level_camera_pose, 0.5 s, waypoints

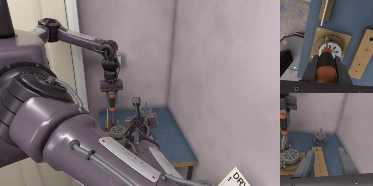R 23 412 678, 12 27 96, 97 -26 -5, 44. L -141 486 929, 0 100 -1, 95 1 31, 29. Base. Camera 707, 1 42 91, 100 -1 0
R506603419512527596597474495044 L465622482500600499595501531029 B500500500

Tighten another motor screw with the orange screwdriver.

L465621482502600499511501599001
